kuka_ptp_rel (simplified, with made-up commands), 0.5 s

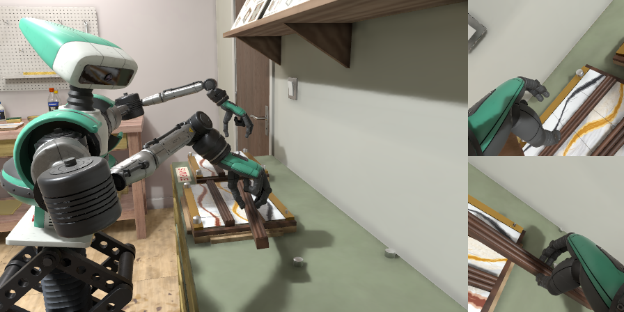R joints 105 80 -85 138 60 -78 67, 456 -238 133, 9 -1 -100, 99 -11 9, 19, tips 15 29 124, 24 64 125, 6 64 125, -10 42 57, -22 42 51. L joints 109 75 -85 90 94 -67 -4, 571 396 170, 0 1 -100, -95 32 0, 65, tips 15 -7 124, 24 -87 125, 6 -87 125, -10 -40 66, -21 -40 59. Torso joints 204. Base. Camera 247 -1042 463, 20 95 -25, 98 -21 -2

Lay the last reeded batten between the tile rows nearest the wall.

R: PTP_REL {A1 2.88, A2 -24.44, A3 -4.58, A4 -6.04, A5 -5.92, A6 -6.48, A7 14.31}
R: GRIP(4.2)
R: SET_thumb({thumb_x -0.6, thumb_y 0.9, thumb_z -0.1})
R: SET_index({index_x 0.1, index_y -0.9, index_z 0.6})
R: SET_middle({middle_x 0.4, middle_y -1.1, middle_z 0.0})
R: SET_ring({ring_x 0.3, ring_y 1.0, ring_z -1.1})
L: GRIP(65.6)
